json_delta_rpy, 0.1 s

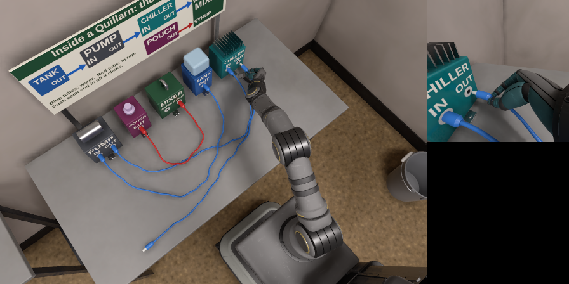R 655 -284 53, 74 -1 -67, -2 -100 0, 0, tips 14 30 105, 15 46 106, 6 37 57. Base. Camera 199 285 1139, 27 -23 -94, -62 -79 2

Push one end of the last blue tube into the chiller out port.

{"arm": {"position": {"x": 2.5, "y": 0.3, "z": 0.0}, "rotation": {"roll": 0.1, "pitch": 0.2, "yaw": 0.2}, "grip": 0.01}}
